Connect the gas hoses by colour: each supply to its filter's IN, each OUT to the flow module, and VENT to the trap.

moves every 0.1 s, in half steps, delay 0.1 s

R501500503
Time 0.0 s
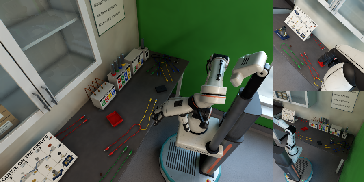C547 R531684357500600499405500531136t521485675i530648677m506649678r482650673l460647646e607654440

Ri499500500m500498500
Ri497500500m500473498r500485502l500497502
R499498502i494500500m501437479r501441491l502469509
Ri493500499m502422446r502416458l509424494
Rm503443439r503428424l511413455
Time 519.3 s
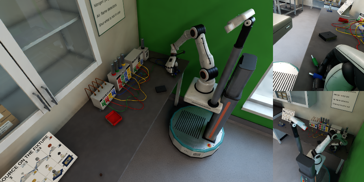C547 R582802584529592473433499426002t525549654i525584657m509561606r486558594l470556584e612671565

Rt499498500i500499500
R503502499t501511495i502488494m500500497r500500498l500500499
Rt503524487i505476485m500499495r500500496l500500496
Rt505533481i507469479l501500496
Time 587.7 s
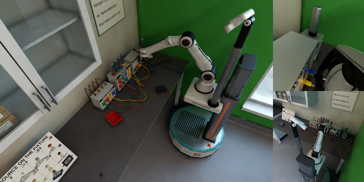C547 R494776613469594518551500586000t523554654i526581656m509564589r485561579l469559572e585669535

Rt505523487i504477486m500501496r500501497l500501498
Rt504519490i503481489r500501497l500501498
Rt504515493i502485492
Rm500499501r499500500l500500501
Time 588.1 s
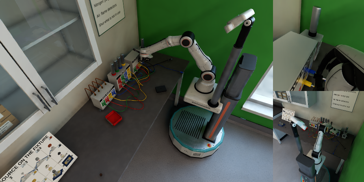C547 R494776613469593518551500586000t523553654i529580656m509565585r486562577l468561570e585669535

hold
Rm500499503r500500502l501499502
hold
R498498499502502501500
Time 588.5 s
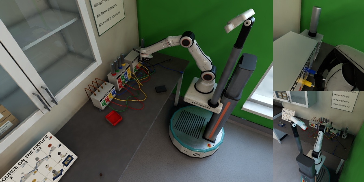C547 R494776613469593518551500586000t523553654i526580656m509564588r486562579l468560572e585669535

R495496497502506504500
R494494499502506504500
R494496503
R493500508500502500500
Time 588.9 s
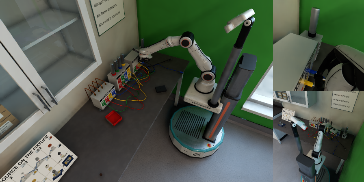C547 R492775613468593520553500585000t523553654i526580656m509564588r486562579l468560572e584670535

R493500508
R493498505
R493496505
R493498505
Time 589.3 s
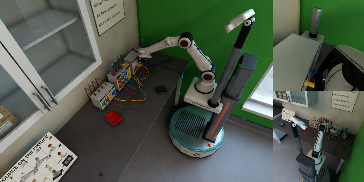C547 R490775615468593520554500584000t523553654i526580656m509564588r486562579l468560572e582672536

R493498505t504518491i504483491r500499500
R493498505t505521488i504480488
R490498506t505524486i503476485
Rt506527484i499474482
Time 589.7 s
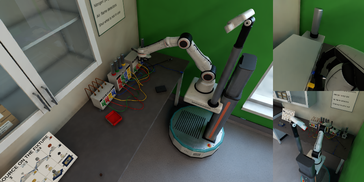C547 R489775616468593520554500584000t522553654i531581657m509564588r486561579l468560572e581673536

Rt509530481i504471479
Rt509532480i506469478
Rt510532480
R499498502t509529483i506472481
R500498500499496497500t504514493i502486492
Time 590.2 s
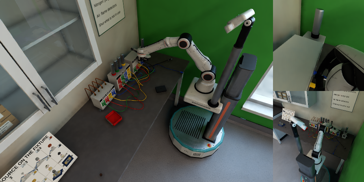C547 R488775616468593520554500584000t520554654i526581656m509564588r486561579l468560572e581673536

R500500500497492494500t500499500i500499500
R503500499496492495500i500501500
R504502498t500498500i500502500
R510498494t500498500i500502500
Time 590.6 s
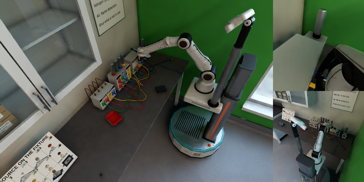C547 R488775616470594517550500586000t520552654i526582657m509564588r486561579l468560572e581673537

R518496492t500496500i500503500
R523492488t502495500i499504500m500498507r500498506l501498505
R526494487t503496501m500497510r500498505l501498504
R519496490t503498501m500498512r500497510l501497508
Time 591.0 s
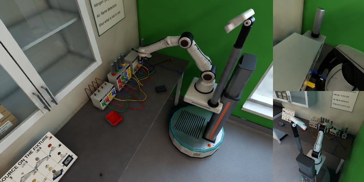C547 R492775614470594517550500587006t521547654i525586657m509563592r486560582l469558574e585670535

Rm500500509r500499506l500499505
Rt501500500i500499500m500500503r500500505l500500505
Rt501500500m500500503r500500503l501500502
Rt501502500m500501504r500499504l501499504
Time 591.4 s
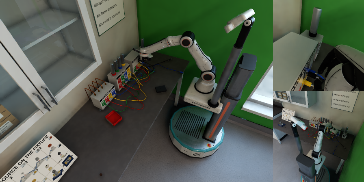C547 R493775613470594517550500587007t524546655i525588657m509561602r486558590l469557581e585669535

Rt501505500i501494500m500501504
R503500499
Rt500504500i501494500
Ri501494500
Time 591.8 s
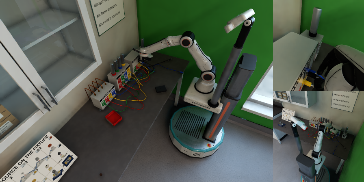C547 R494775613470594517550500586000t525551655i526583657m509562605r486557593l470555584e585669535

R502498501t499502500i500494500
Rt500503500i500499499
R497498501t500501499i500497498
R492498502t502514493i503485491m500500497r500500498l501500498
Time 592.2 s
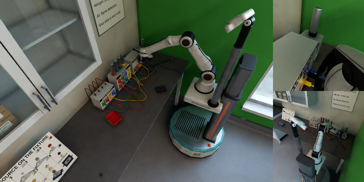C547 R494775613470594517550500586000t524552655i526580657m509562606r486557594l470556584e585670535

R488496505t504526484i506473482m500499495r500500496l501501496
R484496507500500500500t506534478i507467476r500500496
R487496506m500500495r500500496l501501496
R490496506t510534477i508466475m500500495r500500496l501501497
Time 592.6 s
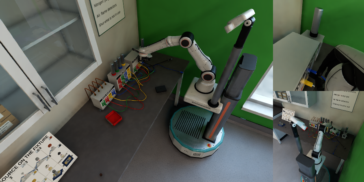C547 R492775614471594517551500586000t521552655i526580657m509561601r486557590l470556581e583671535

Rr500500496l501501497
Rm500500496r500501496l500501497
R494498503t510531480i507469478m500500497
R496500502t505515493i503484492m500500499r500500499l500500499
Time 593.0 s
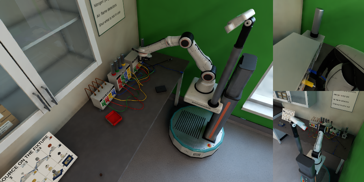C547 R492774614470594517550500586000t520552655i526580658m509562595r486558585l470558577e583671535

R500500500t500499500i501500500m500500502r500499502l500499502
R505502498i500501500
R511502497t500498500i500502500r500500502
R516502493t500497500i499503500
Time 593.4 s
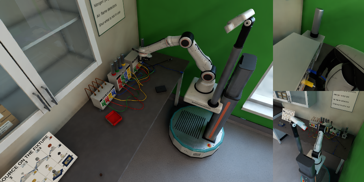C547 R492775614470594517550500587000t520552655i526580658m509562596r487557586l470557578e584670535

R516498493t500495500i499504500
R512496495t502495499i499506499m500500503r500500503l501500502
Rt503497499m500500506l501498504
Rt504499500m500500507r499501505
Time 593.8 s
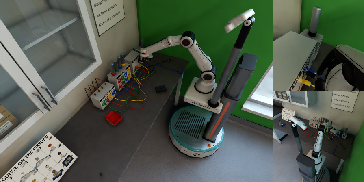C547 R494775612470594517550500586006t521547655i525586657m509562598r487557588l470557579e586669534

Rm500500503r499500503l500500502
Rt502503500i500498500m499500503r499500504l500500503
Rt501506500i501495500
R501500498
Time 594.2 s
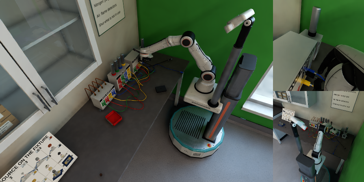C547 R494775612470594517550500586005t524548655i525587657m509561604r486557593l470555583e586669534

Ri501494500m500501501
Rt499502500i500494500
Rt499502500i500494500
Rt500503500i500494500
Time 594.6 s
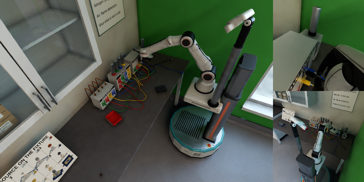C547 R494775612470594517550500586000t525552655i526581657m509562605r486557594l470555585e585669534

R502498501t501504500i501494500
R498496503t500504500
R493496505t500500499i500499499
R489498507t501504498i501495497m500500499r500500499l500500499
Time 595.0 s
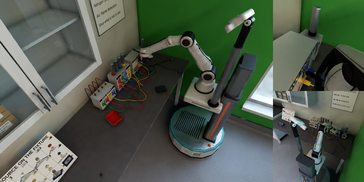C547 R494775613470594517550500586000t524555656i527576658m509562605r486557594l470555585e585669535

R486498508t501505497i501494496m500500498r500500497l500501498
R481494510i501493497m500500497r500501496l500501497
R478494510t501506497m500500497
Rt502507497i502492496m500500497r500501498l501500498
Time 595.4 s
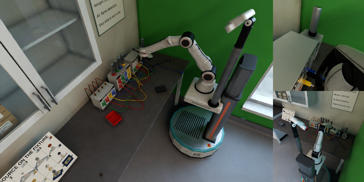C547 R494775613471594517551500586000t523555655i526576657m509562603r486557592l469556583e584670535

Rr500500498
hold
Rt502508496i502490495m500500499l500500499
R476496509
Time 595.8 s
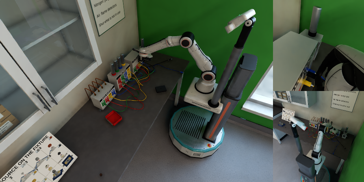C547 R494775613471594517552500586000t524555655i526576657m509562600r486558589l470556581e584671535

R481500510t502510495i502489494m500500499r500501499
R477500512
R474500513
Rt502511495i502487494m500500499r500500499l501501499
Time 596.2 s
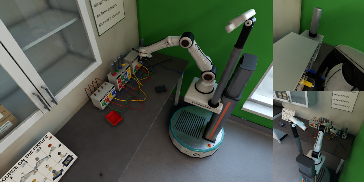C547 R493775614471594517552500586000t524555654i526576657m509562600r486558588l469556580e583671536

R474500513
Rt503513494i503486493m500500498r500500499
hold
Rt502512494r500500499l500500499
R481498510t500506498i500493497
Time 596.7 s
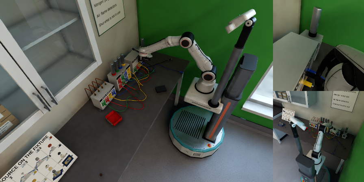C547 R493775614471594517552500585000t525554655i528576657m509562598r486558587l470557579e583671536

R494498503t498500500i498500500m500500501r500500501l500500501
R498498499t499499500i499501500r500500501l500500501
Rt499498500i499502500
R500498500t500497500i499503500
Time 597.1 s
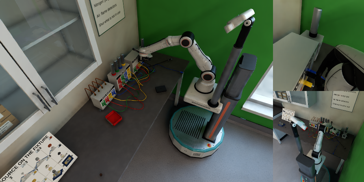C547 R493775613470594517551500586000t524554655i527577657m509562598r486558588l469557579e584670535

R498496499t500496500i499505500
R505478496t500491500i498513500m500500503r500499502l501500502
R511452493t500493500i498513500m500499504r500500503l501499503
R537436487497492498500t501496500i499507500m500499505r500500503l501499504
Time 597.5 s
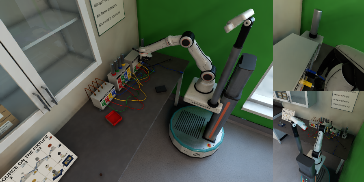C547 R493770613470594517550500586008t523546655i525588657m509562601r486558590l470557581e587668534

R567438478492478493500t501499500i500501500m499500503r500500503
R584460481489464487500i500498500m499501503r500500503l500500502
R589484486487454483500r500499502
R583504492485448482500l500500501
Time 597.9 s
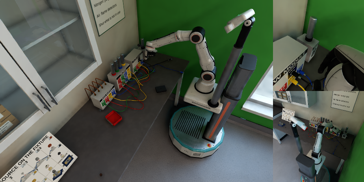C547 R508761608474596506532502595010t524545655i525590657m509562604r486558593l470556584e601659530

R582510494486446480500m500500501
R577510493488448481500
R574510491488448484500
R567508492489450487500
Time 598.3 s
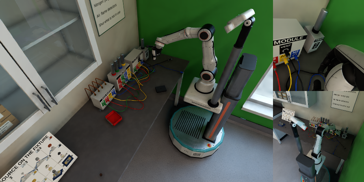C547 R526764606489599489493510599009t524545655i525590657m509562605r486557593l469556584e615653527

R560508492488454489500
R557508493487456490500
R553508491489458491500
R553508491487458490500
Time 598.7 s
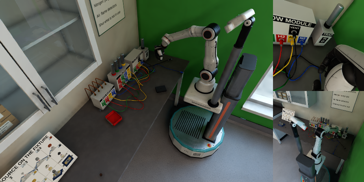C547 R541766604504598479457521588009t524545655i525589657m509562605r486557593l469556584e623652526

R552508490486456492500
R551508492487454495500
R552510490486454497500
R552510490485452498500
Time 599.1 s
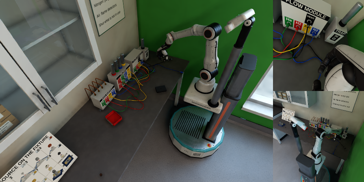C547 R552768601517595473432531566009t524545655i525589657m509562605r486557593l469556584e625652527

R549510491486450501500
R546508492484450505500
R544508491482450504500
R542510491481450505500
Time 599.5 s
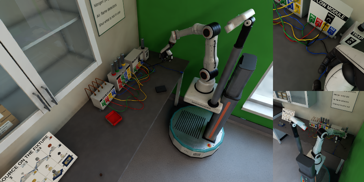C547 R563770600525592471412534532009t524545655i525589657m509562605r486557593l469556584e624653533

R539510492479452504500
R538510494479454504500
R538510494480452503500
R539510492480450503500
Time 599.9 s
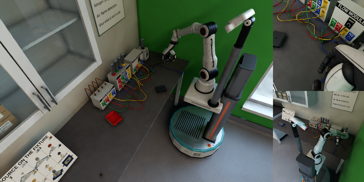C547 R570772598531590470405532499009t524545655i525589657m509562605r486557593l469556584e622655541

R540510490480450503500
R540510490481450501500
R541510489482446504500
R541510489484446507500
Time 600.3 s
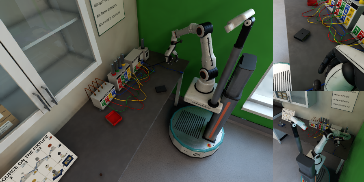C547 R579774597540588472413527459009t524545655i525589657m509562605r486557593l469556584e619660550

R544512488487446511500
R545514489486446513500
R547522490485444514500
R543542490485448514500
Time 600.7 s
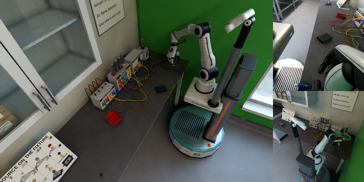C547 R589778595539590482439510421009t524545655i525589657m509562605r486557593l469556584e617664556

R538562489486454513500
R526566494489470507500
R514556496495486502500
R505530498
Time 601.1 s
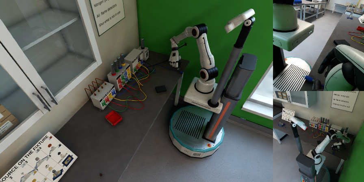C547 R595792594536592483459500409009t524545655i525589657m509562605r486557593l469556584e614669564

hold
R501498498
hold
R502500497
R511508485
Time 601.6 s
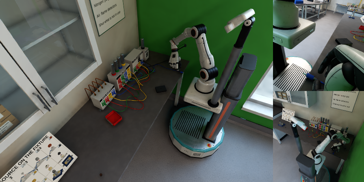C547 R595793594537592484459500409009t524545655i525589657m509562605r486557593l469556584e613670564

R518518473
R519528471
R515534478499500502500
R509536489
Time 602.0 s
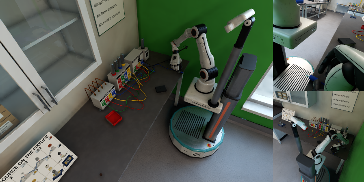C547 R598797589537592484459500409009t524545655i525589657m509562605r486557593l469556584e614669564

R502530497
R498516499
R500506500502500501500i500499500
Rt499503499i500497499m500500499l501500499
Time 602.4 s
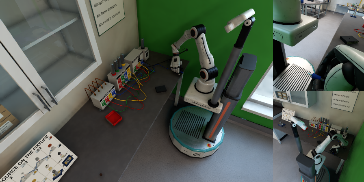C547 R598802588536592483459500409009t525545654i525589656m509562605r486557593l469556585e613671566

Rt499507497i501492497m500500496r500500496l501500496
Rt500514494i502487494m500500495
Rt502523490i504479489m500500495r500500496l501500496
R500498496t504529485i506474484m500500495r500500496l501501496
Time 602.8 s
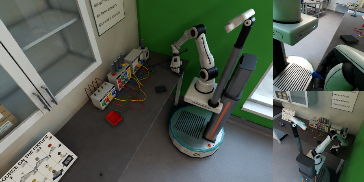C547 R598803588536592484459500409000t525552651i526582653m509561601r486557590l470556581e613671566

Rt503527486m500500496r500500496
R501498498i505475485m500500496r500501496l500501497
Rt503523488i505477487m500500496r499501496l500501497
Rt503524487m500500496r499501496l500501497
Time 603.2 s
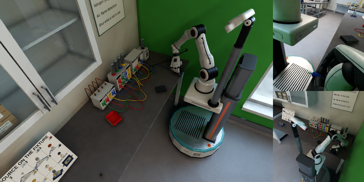C547 R598803588536592484459500409000t525554652i526582654m509561596r487557586l470557577e613671566

Rt504527484i506474483m500500496r499501496l500501497
Rt504528483i506473482m500501497l500501497
Rt505530482i507471481r500502498l500501498
Rm500502498
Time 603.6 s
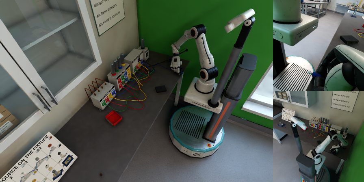C547 R598803588536592483459500409000t525554652i526581654m509562591r486558581l469559573e613671566

R501496498r500502499
R501472498
R499444497t504529483i506472482r499502499
R487422495503508499500t504525486i505475485m500501499r499502498l500501499
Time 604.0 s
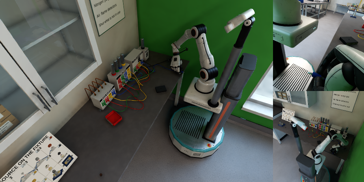C547 R598797588536592484459500409000t525554653i526581655m509564589r486560580l469559572e615668563

R470416488504518498500t504526485
R450422479503528495500t505529482i506472481r500501499
R433434471504536493500t505531481i506471480
R423440470506544494500m500500501
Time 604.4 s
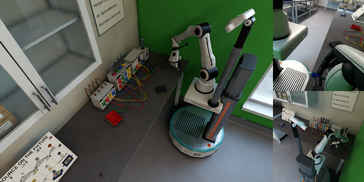C547 R588780584535591480442505419000t525554653i526581655m509565588r486561579l468560572e617661552

R419444472507552495500
R420450475507554495500
R418454474506558497500
R418458474508558498500
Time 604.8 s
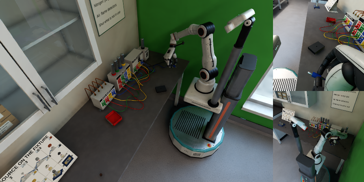C547 R572770578532591473418512444000t525554653i526581655m509565589r486561579l468560572e619657543

R419460477508560498500
R422464476508560498500
R424470475506558497500
R425474474505558498500
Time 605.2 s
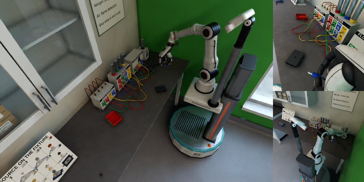C547 R554762573522591466403518485000t525554653i526581655m509565589r486561579l468560572e624652531

R426476472507560499500
R429480471507558499500
R433484471506554501500
R438488472506552501500
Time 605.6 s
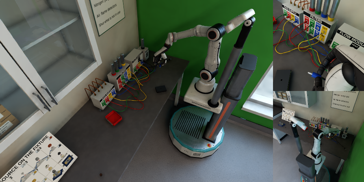C547 R535757566507592462408521532000t525554653i526581655m509565589r486561579l468560572e630650518

R448490475506546501500
R449492476506542501500
R456494477506538501500
R459496479506536501500
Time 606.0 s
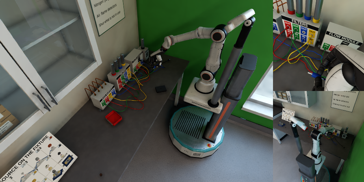C547 R523756560496593465423520560000t525554653i526581655m509565589r486561579l468560572e634650514

R461496480503534502500
R462498481503532502500
R463498479502534501500
R463498479502534501500
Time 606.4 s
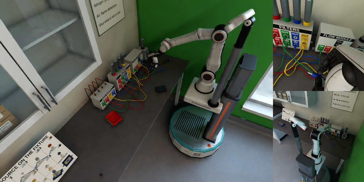C547 R515755557488594468438518577000t525554653i526581655m509565589r486561579l468560572e634650514

R463500479502534501500
R463502477503536502500
R461504476503538502500
R459504475503542502500
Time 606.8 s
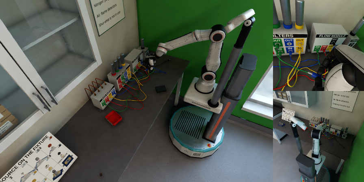C547 R505756551478594475464516592000t525554653i526581655m509565589r486561579l468560572e628650515

R457508475503548502500
R452510471504552505500
R449514469504554505500
R446518469505558503500
